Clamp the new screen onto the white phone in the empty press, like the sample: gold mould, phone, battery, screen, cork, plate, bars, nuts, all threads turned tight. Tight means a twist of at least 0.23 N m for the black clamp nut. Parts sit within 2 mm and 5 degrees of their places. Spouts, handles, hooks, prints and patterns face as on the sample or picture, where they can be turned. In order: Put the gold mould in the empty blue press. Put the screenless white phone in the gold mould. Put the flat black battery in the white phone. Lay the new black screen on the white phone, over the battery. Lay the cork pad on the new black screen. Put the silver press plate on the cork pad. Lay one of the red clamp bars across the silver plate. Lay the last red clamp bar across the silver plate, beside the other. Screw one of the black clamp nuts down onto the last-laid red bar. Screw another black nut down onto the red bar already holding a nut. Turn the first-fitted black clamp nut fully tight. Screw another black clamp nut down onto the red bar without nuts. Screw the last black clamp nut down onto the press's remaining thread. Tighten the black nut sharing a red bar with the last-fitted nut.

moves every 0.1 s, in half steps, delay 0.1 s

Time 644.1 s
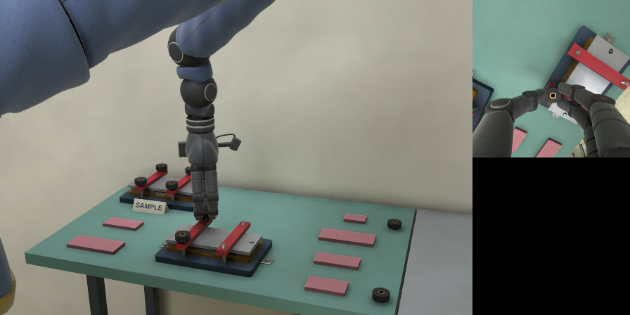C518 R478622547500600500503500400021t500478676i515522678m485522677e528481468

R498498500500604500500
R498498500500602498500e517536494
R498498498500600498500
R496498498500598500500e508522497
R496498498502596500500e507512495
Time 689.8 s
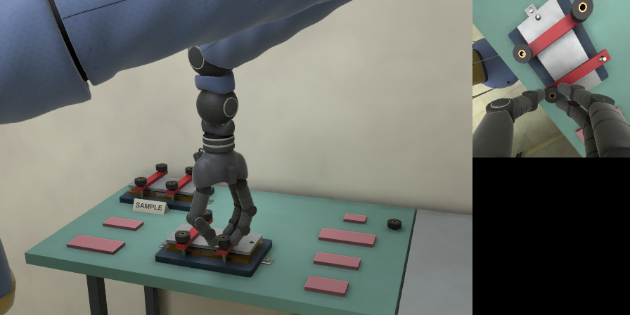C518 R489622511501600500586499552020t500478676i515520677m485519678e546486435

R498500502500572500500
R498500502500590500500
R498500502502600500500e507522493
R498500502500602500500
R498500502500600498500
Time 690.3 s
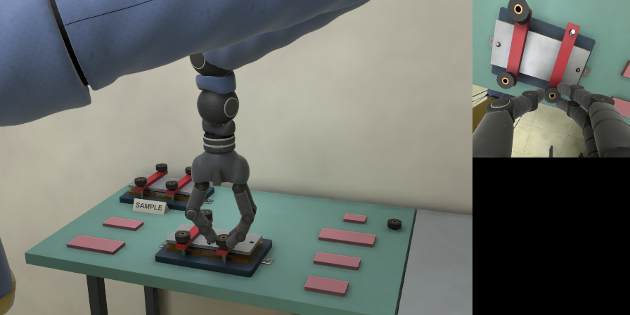C518 R489622512500600500599500489020t500478676i515520677m485519678e548490433

R498500502500600498500
R498500500500602500500e507520493
R498500500500600500500
R498500500500600498500
R498500500500600498500e507522495
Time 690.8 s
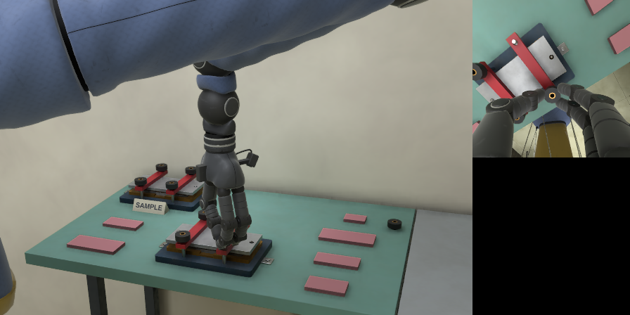C518 R490622512500600500544500410020t500478676i515520677m485519678e549494433

R498500500500600500500
R498500500500600500500e507520491
R498500500500602500500
R498500498500600498500
R498500498500598498500e504520496
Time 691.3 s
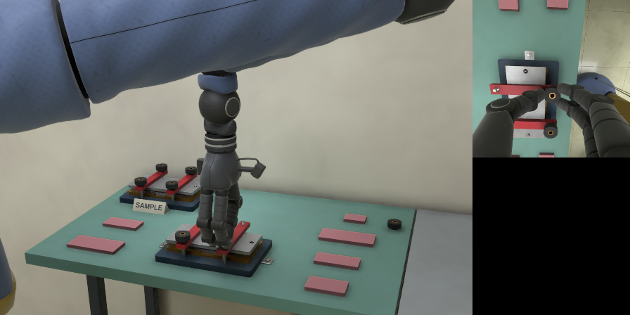C518 R490622512500600500455500411020t500478676i515520677m485519678e550499431

R496500500500598500500
R496500498500600500500e505514492
R496500498500600500500
R496500500500600500500
R496500500500598500500e505522494
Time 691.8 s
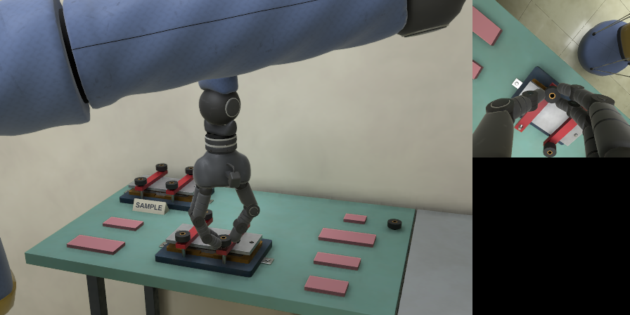C518 R490622512500600500402500481020t500478676i515520677m485519678e551503430

R496500498500600500500
R496500500500600498500e505514494
R496500500500596498500e498484502
R494500499500592500500e496472502
R494500499500594500500
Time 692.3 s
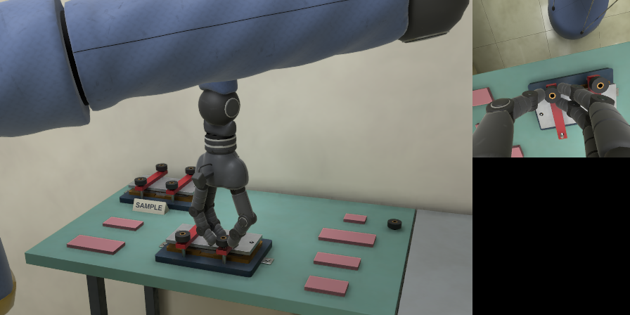C518 R490622511501600500424500565020t500478676i515520677m485519678e552505430

R496500500500596500500
R496500500502598500500e505516491
R494500499502600500500
R494500501500600500500
R496500502500600500500e505518494
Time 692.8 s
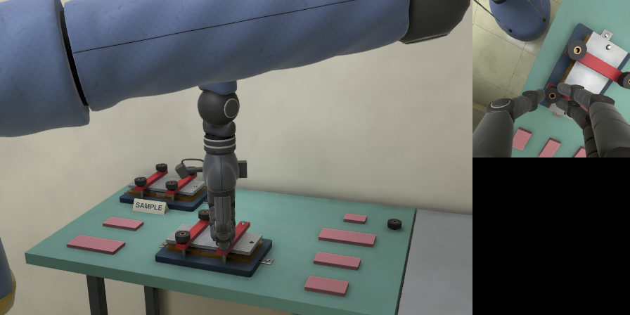C518 R490622511500600501502499600020t500478676i515520677m485519678e552505429

R496500502500594500500
R496500502500560500500
R496500502500522500500
hold
Rt500513495i500493498
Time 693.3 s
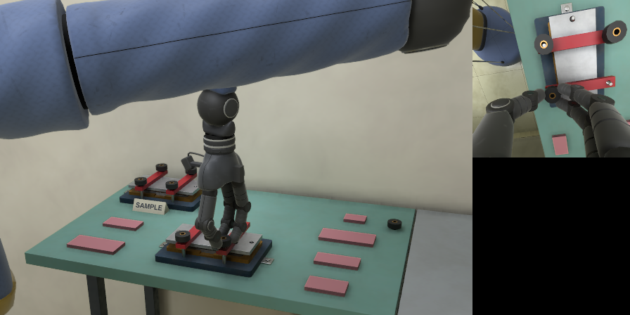C518 R490622511500600500554500584019t500478676i515520677m485519678e552508429

R498498500500500500500
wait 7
Rt500512495
R498498500500498500500t500506498i500497499m500496499e500494496
R498500502500492500500t500499500i500501500m500501500e498482500
R498500500500474500500t500498500i500502500m500502500e496482502
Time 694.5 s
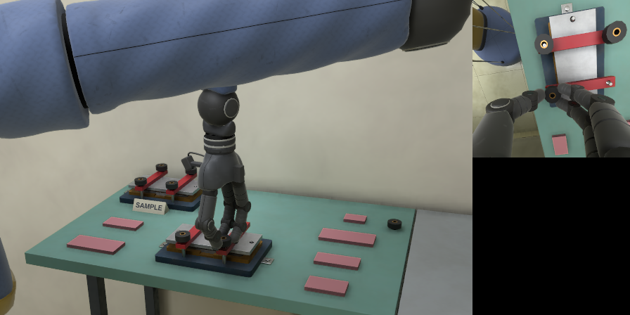C518 R490622511500600500553500585020t500478676i515521677m485520678e552507429

R498500500500452500500t500497500i500503500m500503500
R498500500500428500500t500497500i500503500m500504500
R498498500500410500500
R498496502500402500500e498488500
R498498502500402500500m500502500
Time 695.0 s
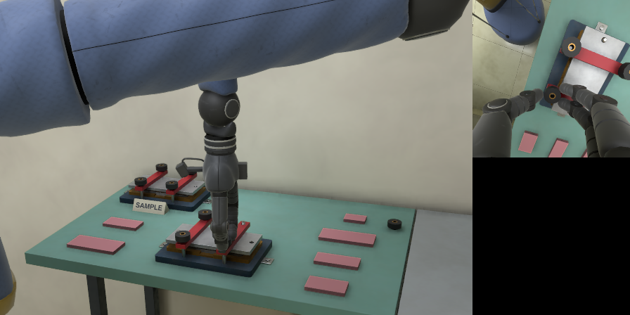C518 R490623511500600500497500600028t500474676i515525677m485524678e552504430

R498498502500400498500e496482504
R500498500500400498500t500499500i500501500
R500496500500402500500m500501500
R498498502498402500500e498486502
R498498502500400500500
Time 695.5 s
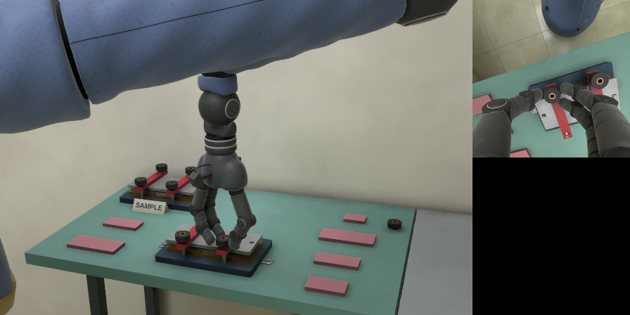C518 R490623511500600500419500559031t500473676i515525677m485526678e551500430

R498496502500400500500e496484502
R498496502500400500500
R496496502500400500500
R496500500498402500500e496484504
R498498502500402500500
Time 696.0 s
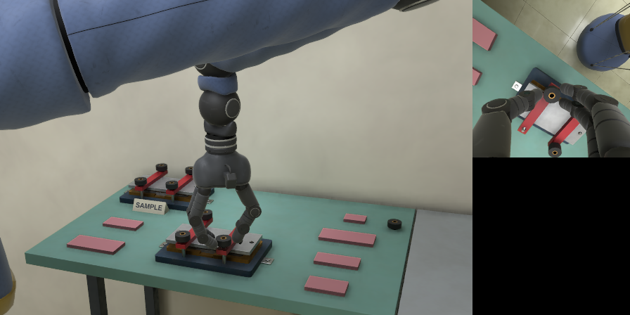C518 R490623512500600500404500472031t500473676i515526677m485526678e549495432

R498496504500402500500
R496498500500400500500e496482502
R496498500500400500500
R496496502500400500500
R496498500500400500500
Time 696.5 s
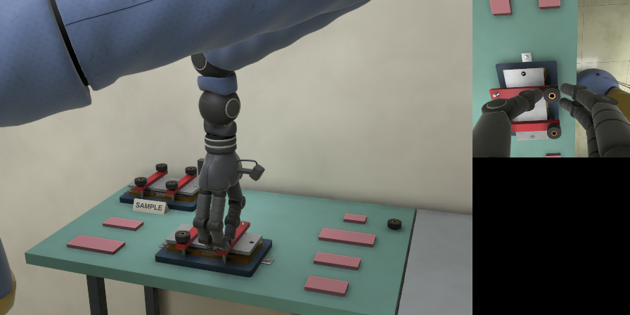C518 R490623512500600500455500411031t500473676i515526677m485526678e547490434

R496498500500400500500e494484503
R496498500500402500500
R496496502500400500500e494480503
R496496500500400500500
R496496500500400500500
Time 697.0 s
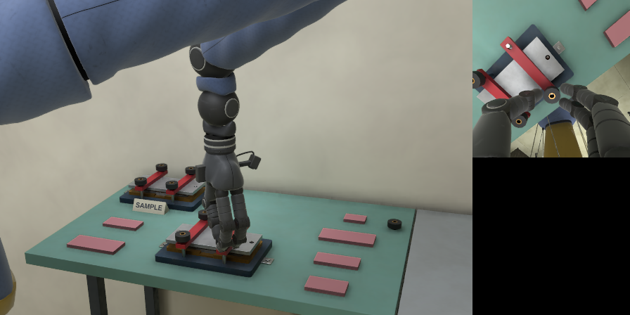C518 R490623512500600500551500414031t500473676i515526677m485526678e545485435

R496498498500402500500e494484503
R496498500500400500500
R496496500500400500500
R498498498500400500500e494484501
R498498498500402500500
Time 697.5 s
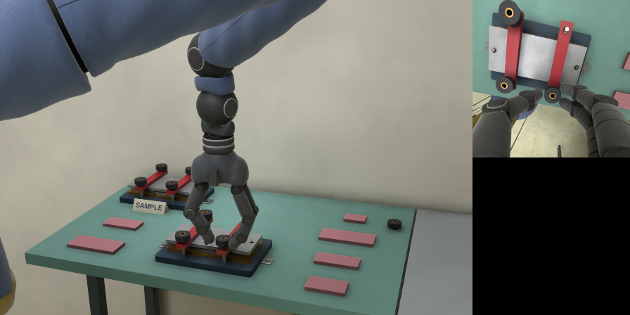C518 R489623512501600500599499489031t500473676i515526677m485526678e543480437

R498496500500402500500e492480503
R498498498500412500500
R496498500500448500500
hold
hold
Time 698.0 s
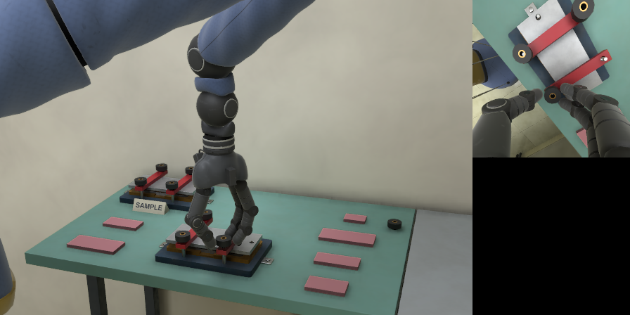C518 R489623511500600500584499554031t500473676i515526677m485526678e541475438

R498496500t500501500m500499500
R496496500500504500500t500504500i500497500m500495500
R496496500500512500500
R496496502500524500500t500504500i500497501m500495500
R496498502500554500500t500504500i500497501m500501500e507512495
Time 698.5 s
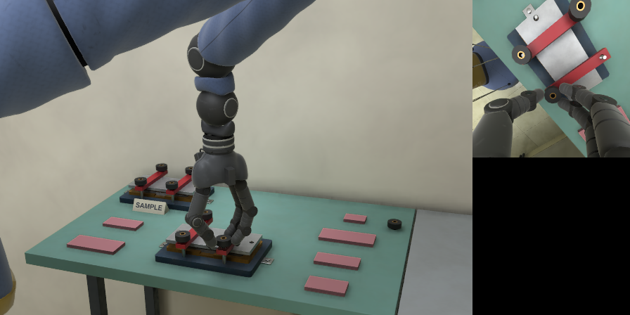C518 R489623511500600500588500548025t500476676i515523677m485523678e541476438

R496498502500582500500t500504501i500496501m500501500
R496498502500596500500t500501500i500499500m500498500
R498498502500600500500t500504498i500496498m500494498e511524493
R500500502500602498500t500509496i500492496m500490497
R498498502500600498500t500512495i500490496m500490497
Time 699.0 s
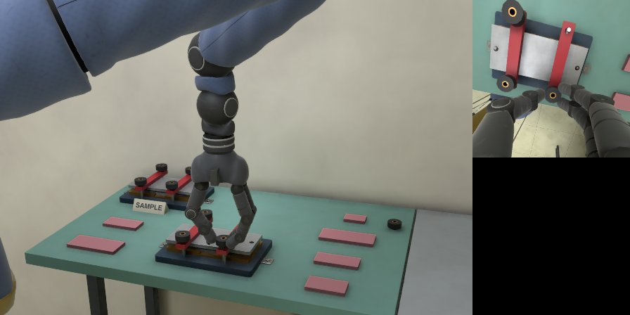C518 R489622512500600500596500473021t500478676i515522678m485521678e543480437

R498498502500600500500m500492498e509522493
R498498500500602500500
R498496500500602500500
R498498500500602500500e511524489
R498498500500602500500
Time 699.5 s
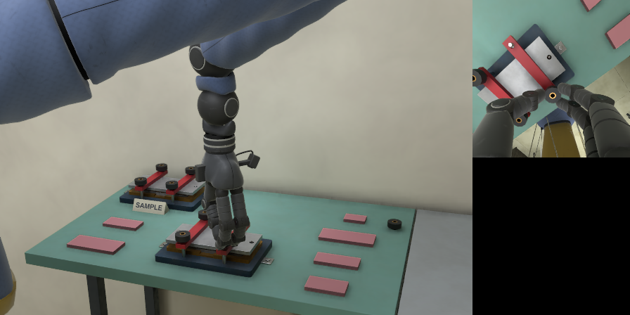C518 R489623512500600500537500407019t500479676i515521677m485520678e546485435

R498498498500602498500
R498498498500602498500e509520491
R498498498500600500500
R496498498500598500500e507518493
R496498498500596500500
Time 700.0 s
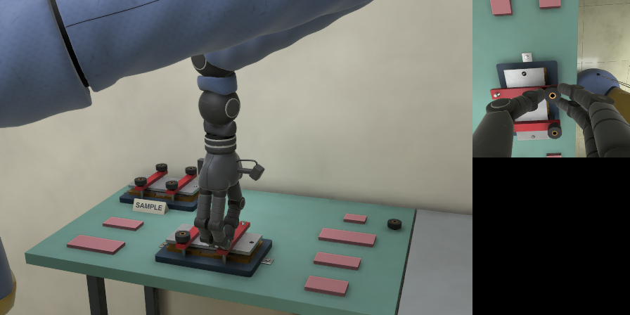C518 R490623512500600500447500415019t500478676i515520677m485520678e548490433

R496498498500596500500
R496498498500596500500e507520493
R496498496500596500500
R494498497500596500500
R494498497500598500500e505518494
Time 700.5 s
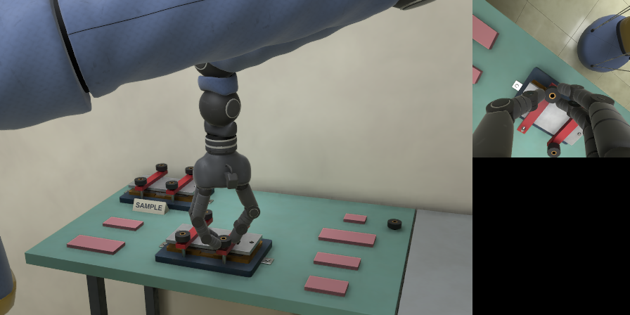C518 R490623512500600501401500487019t500478676i515520677m485520678e549495432

R494498497498598500500
R494498497498596500500
R492498497500596500500e507520493
R492498497500596500500e505514494
R492498499500598500500e504518496
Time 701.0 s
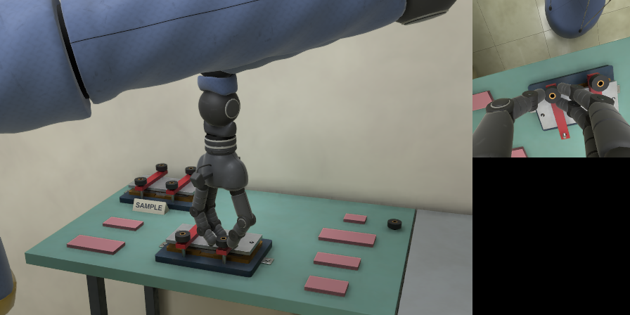C518 R490623511500600500421500562019t500478676i515520677m485520678e551499431

R492498499500596500500e504522496
R492498499500596500500e505518494
R492498499500596500500e505518494
R492498501500596500500e505516494
R492498501500596500500e504520496
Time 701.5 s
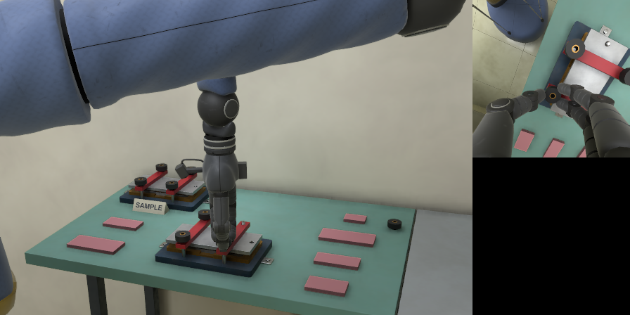C518 R490623511501600500508500600019t500479676i515520677m485520678e551503430

R494498501500582500500e505518494
R494498501500544500500
R494498501500514500500
hold
hold
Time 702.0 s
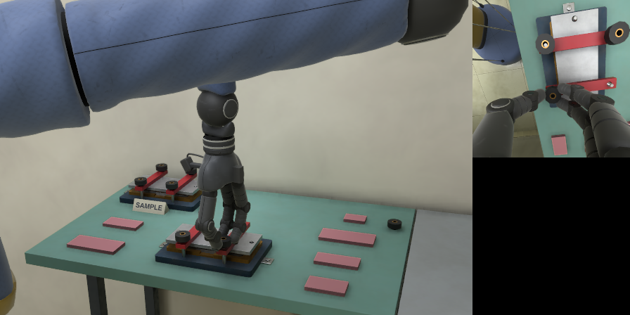C518 R489623511500600500553500585019t500479676i515520677m485520678e552505430

R498498500500500500500
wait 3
R496498502500496500500t500509497i500494498m500494498e500492498
R494498501500490500500t500502499i500498499m500498499e498478500
R494498501500474500500t500499500i500501500m500501500e494464503
R496498502500454500500t500498500i500502500m500502500
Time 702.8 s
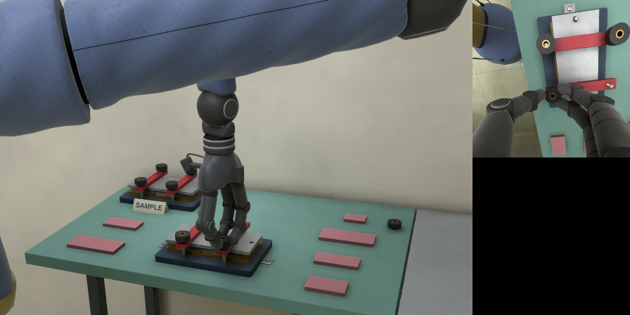C518 R489623511500600500550500587020t500479676i515521677m485521678e551503431

R496498500500428500500t500497500i500503500m500503500e498486498
R498498500500410500500t500497500i500503500m500504500
R498498500500400500500i500502500e496482500
R498498500500400500500m500502500
R498496502500400500500
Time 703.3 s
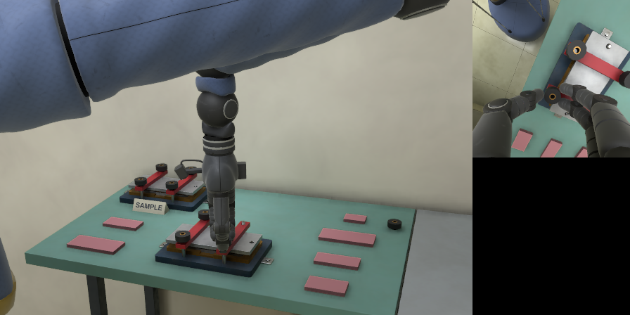C518 R490623511501600500487500599028t500474676i515525677m485525678e550497432

R500498500498400500500m500501500e498488500
R500498502498400500500
R500496502500400500500t500499500e496482500
R500496502500402500500i500501500
R498496502500406500500
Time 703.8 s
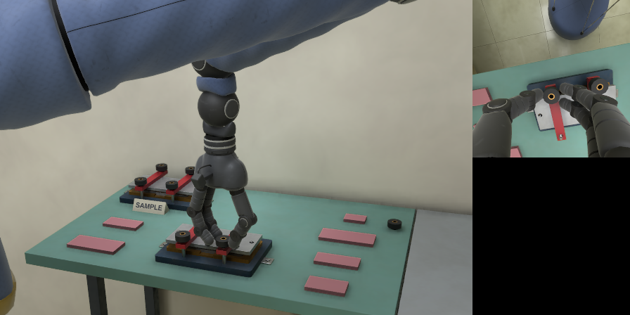C518 R490623511500600500413500549030t500473676i515525677m485526678e548492433

R498498504500408500500e502506498
R498498502500406500500
R498498502500402500500t500499500
R496498502500400500500e493486505
R496498502500400500500
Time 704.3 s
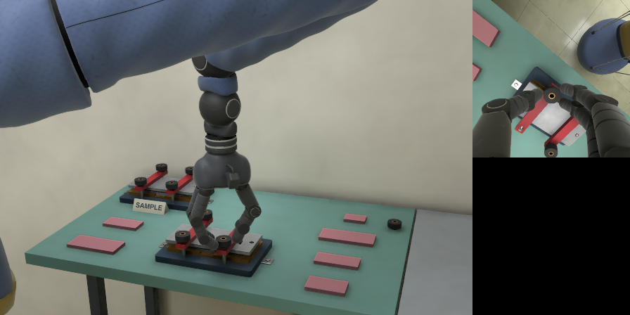C518 R490623512500600500406500465031t500473676i515526678m485526678e548491433

R496496502500400498500
R496496502500402500500e493484505
R496498502500402500500
R496498500500402500500e494482503
R494498499500400500500
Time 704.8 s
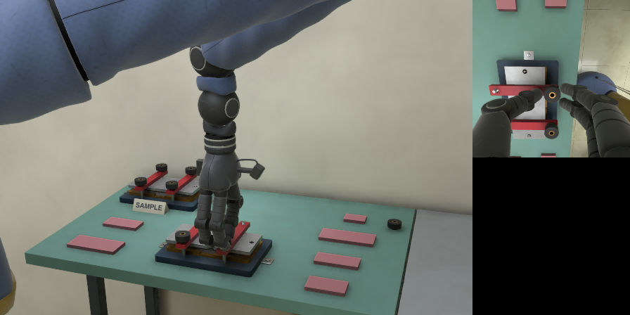C518 R490623512500600500470500405032t500472676i515526678m485526678e546486435

R496496500500402500500
R496498500500402500500e494484503
R496498500500400500500
R496496500500402500500e492480503
R496498500500400500500
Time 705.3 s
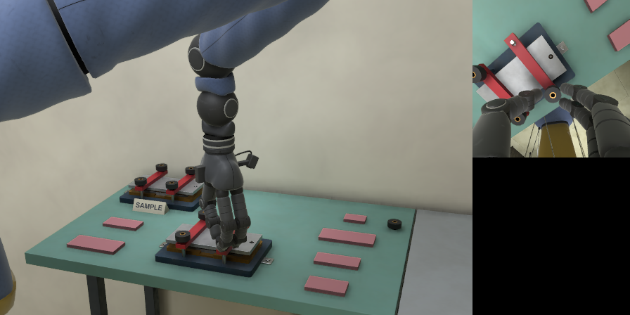C518 R489623512500600500557500418032t500472676i515526678m485526678e543480437

R498496500500402500500
R498498498500400500500e491482505
R496498498500400500500
R496496498500402500500
R498496498500400500500e490482503
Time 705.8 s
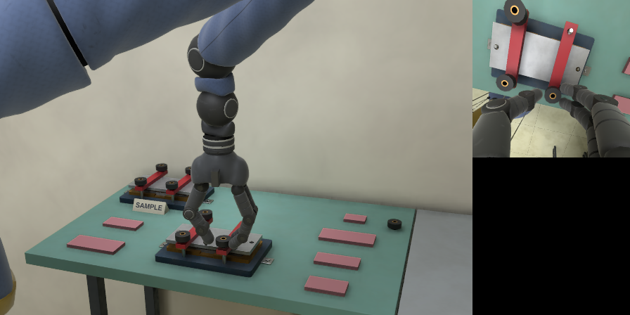C518 R489623512500600500600500494032t500472676i515526678m485526678e541475439

R498496500500408500500
R496498500500442500500
R496498500
R498498500500496500500
hold
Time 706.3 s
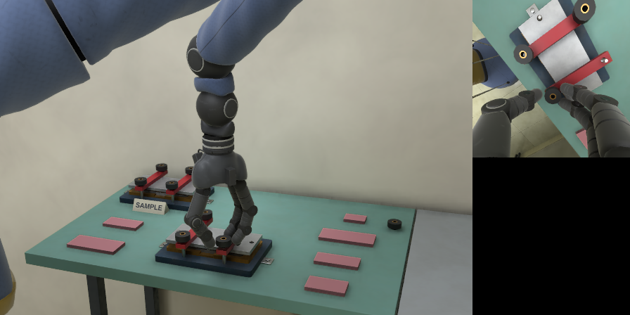C518 R489623511500600500584500554032t500472676i515526678m485526678e539471440

hold
R498496500500502500500t500503500i500497500m500496500
R498496498500504500500t500504500i500496500
R498496498500512500500t500504500m500496500
R498498500500526498500t500504500i500496500m500495500
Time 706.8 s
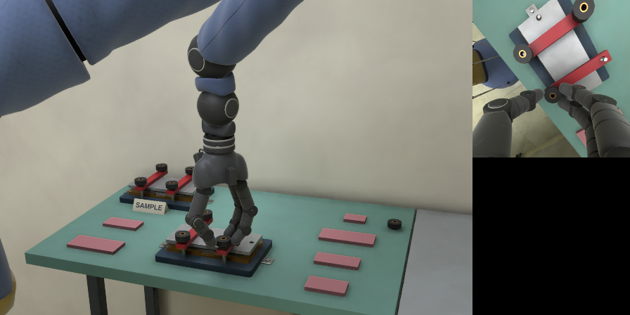C518 R489623511500600500585500553026t500475676i515523678m485523678e539471439

R496498502500556498500t500504500i500501500
R496498502500584500500t500499500m500499500e509518495
R498500502500596500500t500503499i500497499m500497499
R498498504500602500500t500508497i500492498m500493497
R498498504500602500500t500513495i500490497m500490496e513526493
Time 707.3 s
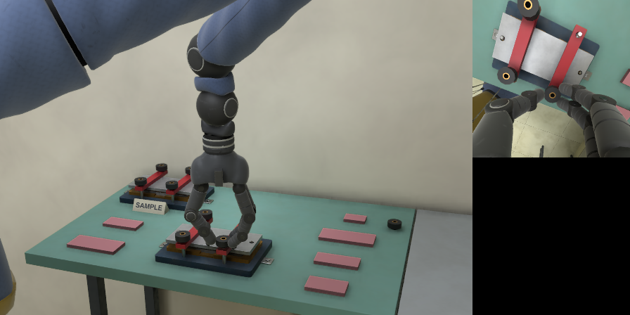C518 R489623512500600500600500491023t500477676i515523678m485521678e540474439

R500498502500600500500t500511496
R498498502500600500500t500512496m500491497
R500498502500602500500t500511496e511522491
R500498502500602498500
R500498502500602498500
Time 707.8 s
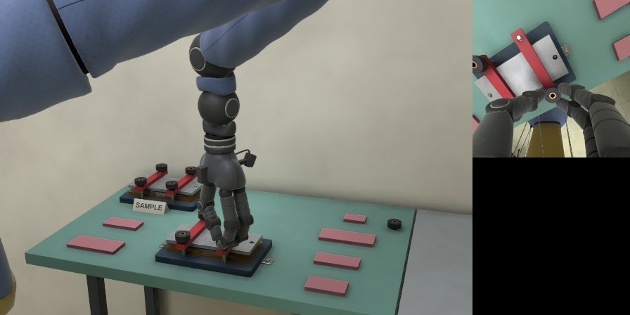C518 R489623512500600500560500420020t500478676i515522677m485520677e543480437

R500498500500600500500e511524489
R500498500500602500500
R500498500500602498500
R500498498500600498500e511524489
R500498498500600500500
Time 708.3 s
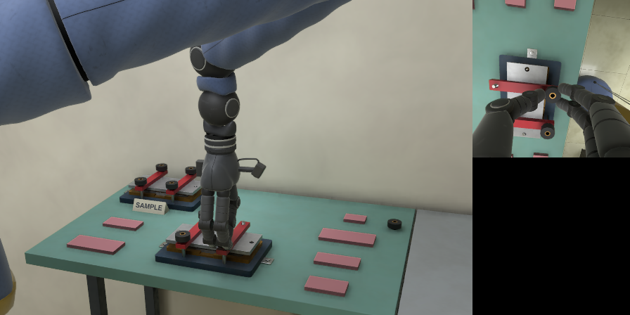C518 R490623512500600500471500404020t500478676i515522677m485520677e546486435

R500498498500600500500e509518489
R498498498500598500500
R498498498500598500500
R498498496500598500500e507520491
R498498496500596498500
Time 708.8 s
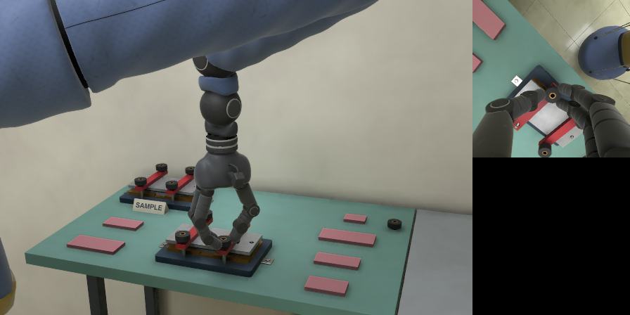C518 R490623512500600500407500464020t500478676i515522677m485520677e548491433

R496498498500596498500
R496498498500598500500e507520491
R496498498500596500500
R494498497500596500500
R494498497500596500500e507518493
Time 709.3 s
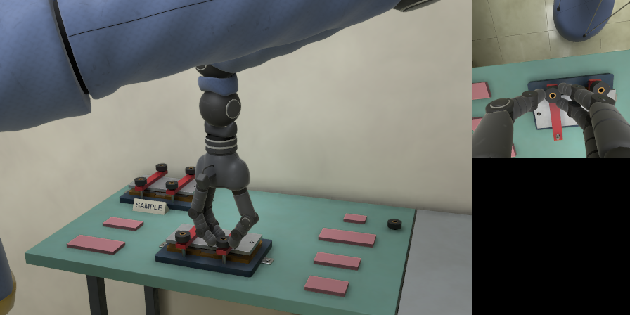C518 R490623511500600500418500557020t500478676i515522677m485520678e549495431

R494498497500598500500
R494498497500596500500e505518494
R494498499500596500500
R494498499500596500500e502516498
R494498499500598500500
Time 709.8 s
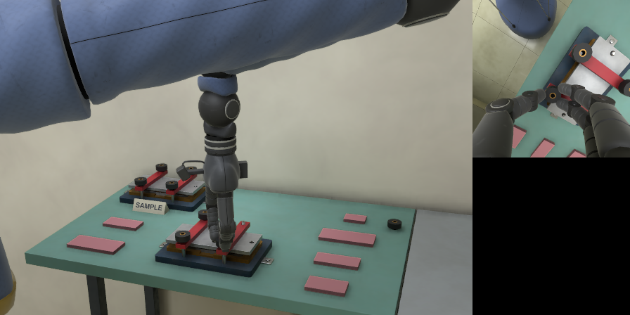C518 R490623511500600500492500600020t500478676i515522677m485520678e551500430

R494498501500596500500
R494498501500574500500e502512498
R496498502500538500500
hold
R496498500
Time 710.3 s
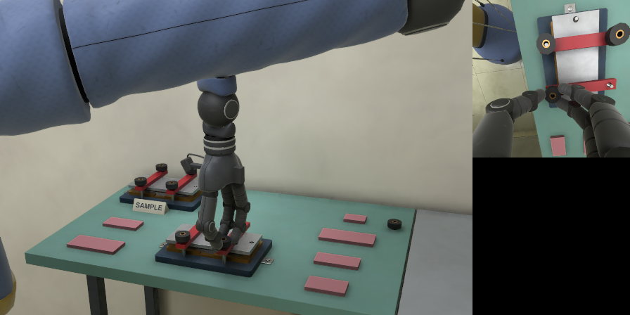C518 R490623511500600500551500586020t500478676i515522677m485520678e551502430

hold
Rt500505498i500495499m500495499
R496498500500496500500t500499500i500499500m500499500e496488502
R496498500500484500500t500498500i500501500m500501500e491464505
R496498500500464500500t500497500i500503500m500503500
R498498500498440500500m500503500e496478504
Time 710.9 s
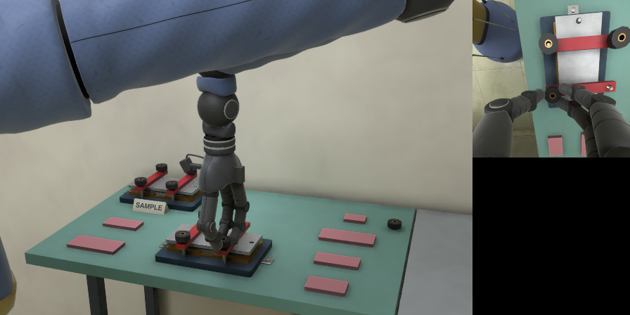C518 R490623511500600501544499590024t500476676i515523678m485521678e550498431

R498498500498418500500
R500498500500406500500e496484500
R500498500500402500500
R500496500500402500500e496484500
R500498500500404500500
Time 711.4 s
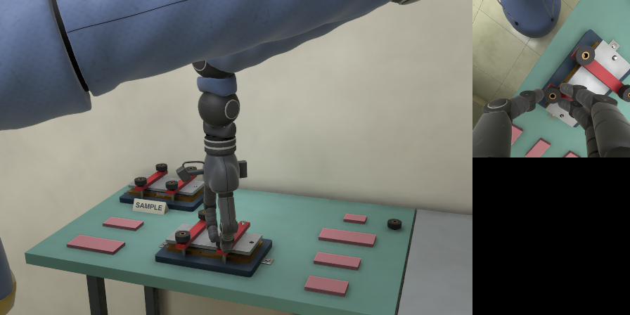C518 R490623511500600500468500595028t500475676i515525678m485524678e549493432

R500498502500406500500
R500498502500406500500e502506496
R500496502500404500500
R498496502500400500500
R498496502500400500500e496484502
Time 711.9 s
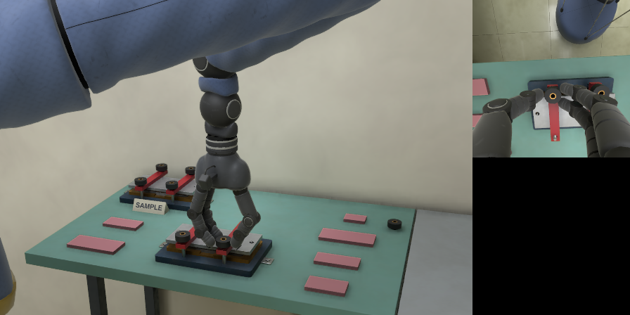C518 R491623511500600500407500536028t500475676i515525678m485524678e548491432

R498498502500402498500t500499500m500501500
R498498502500402498500m500502500e493484505
R496498502500402500500
R498498502500400500500i500501500e494482503
R498498502500400500500t500499500
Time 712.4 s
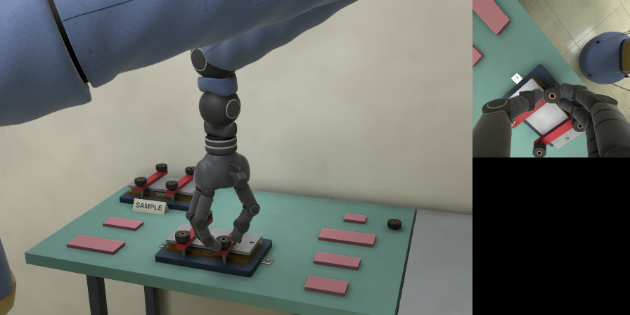C518 R490623512500600500415500448029t500474676i515525678m485526678e546487434

R494496503500402500500
R494498501498402500500t500499501e493484507
R496498502500402500500
R496496502500400500500e491480505
R496496498500402500500
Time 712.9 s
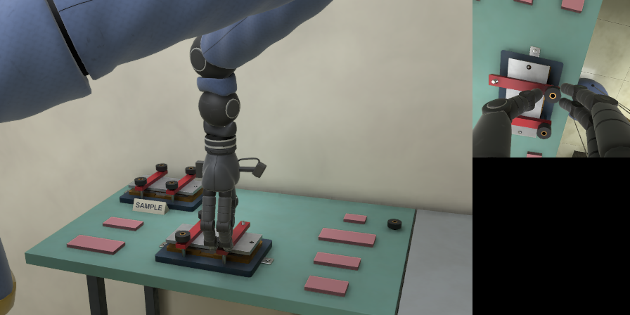C518 R490623512500600500488500401031t500472677i515526678m485526678e544482436

R496496500500402500500e491482505
R496498500500402500500
R496498500500402500500e491482505
R494498499500400500500
R496496500500400500500e489480507
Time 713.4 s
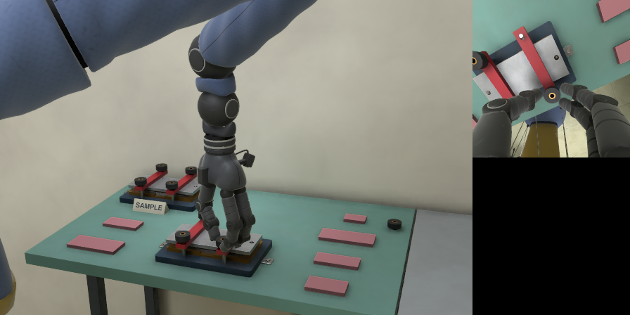C518 R489623512500600500571500429031t500472677i515526678m485526678e541476438

R496496498500400500500
R496496498500402500500
R496498498500402500500e491484505
R498498498500402500500
R498498498500402500500e487480507
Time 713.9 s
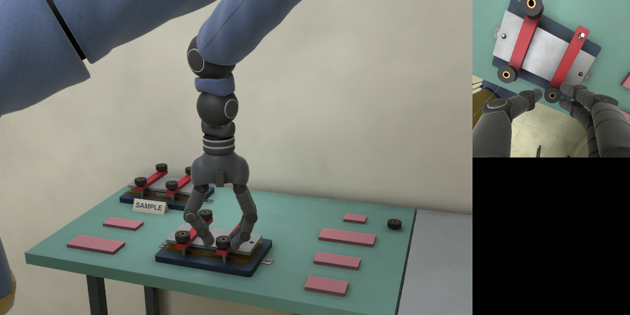C518 R489623512500600500599500513031t500472677i515526678m485526678e538471440

R496498498500422500500
R498496500500460500500
hold
R498498500
hold
